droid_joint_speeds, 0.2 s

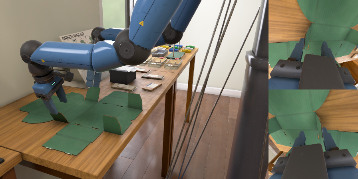R joints -4 16 76 20 -89 9, 540 -103 80, 4 35 -94, -6 -93 -35, 51. L joints -1 22 68 20 -91 -3, 560 133 79, -2 -35 -94, -6 -93 35, 51. Torso joints 783. Base. Camera 60 785 439, 28 -89 -36, -95 -30 0

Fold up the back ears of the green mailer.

[-0.02, 0.05, -0.19, 0.49, 0.19, -0.04, 0.46, -0.02, 0.04, -0.16, 0.49, 0.09, -0.03, 0.47, -0.002, 0.000, 0.000, 0.00]
